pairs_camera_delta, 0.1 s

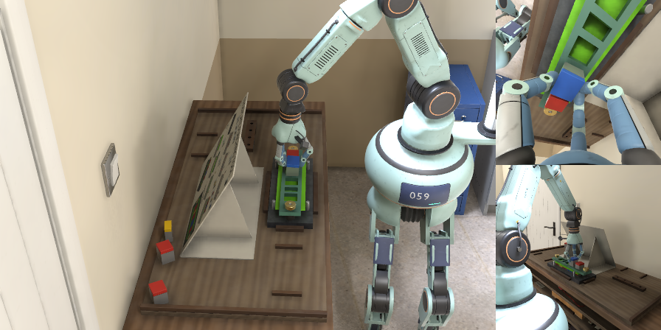R 112 -10 1894, -2 79 61, -100 -7 6, 22, tips 0 -41 146, 6 5 143, -6 5 143. Base. Camera 1165, -3 -83 -56

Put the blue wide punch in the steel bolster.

position x=+0 y=+2 z=+4 rotation rx=-2.4 ry=+1.3 rz=-1.8 grip=-15 thumb thumb_x=+0 thumb_y=+32 thumb_z=-11 index index_x=-8 index_y=-20 index_z=-12 middle middle_x=+8 middle_y=-20 middle_z=-12 | base forward=+0 left=+0 turn_left=+0.0
